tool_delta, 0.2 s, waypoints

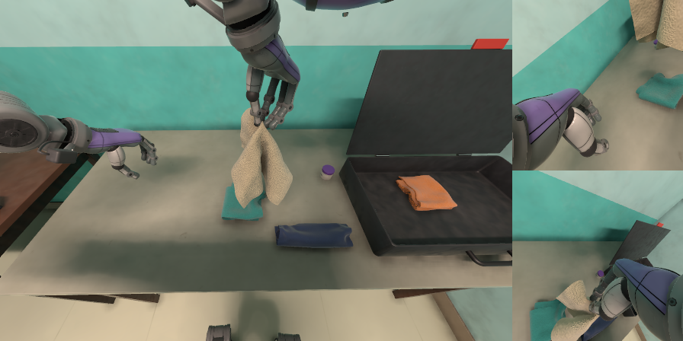R 14 185 299, -13 98 -12, 75 18 64, 0, tips 16 35 124, 21 49 125, 3 45 125, -12 47 122. L -292 327 297, 0 100 1, -42 1 -91, 36, tips 15 -22 124, 21 -72 125, 4 -73 125, -13 -73 121. Base. Head 0 49. Camera 520, 0 75 66, 100 0 0

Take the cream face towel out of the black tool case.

R500500500t503527488i498483492m502493496r500500500 L500500500t500500500m500500500r500500501 B502533500
